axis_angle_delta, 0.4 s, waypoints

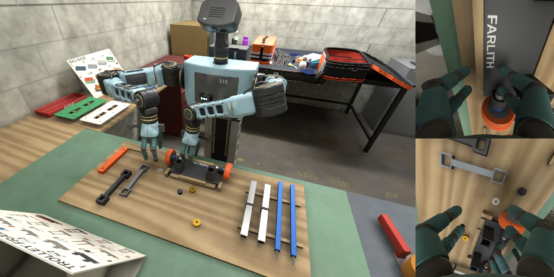R 398 -171 131, 13 5 -99, -94 -30 -14, 69, tips 19 -42 128, 19 43 129, -19 42 127, -19 -42 128. L 294 -56 58, 8 -7 -99, 100 0 8, 44, tips 19 30 131, 19 -30 131, -19 -30 131, -19 30 132. Base. Camera 927 222 652, -78 -24 -58, -31 95 3

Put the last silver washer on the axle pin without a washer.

right position: -1.4 0.6 -0.6; rotation: 0.31 0.31 -0.90 38.9; gripper: 3.4; thumb: 0.0 1.7 -1.8; index: 0.0 -1.7 -1.8; middle: 0.0 -1.6 -1.7; ring: 0.0 1.6 -1.7
left position: 0.0 0.0 0.0; gripper: 4.4; thumb: 0.0 0.0 0.0; index: 0.0 0.0 0.0; middle: 0.0 0.0 0.0; ring: 0.0 0.0 0.0
base: 0.0 0.0 0.0
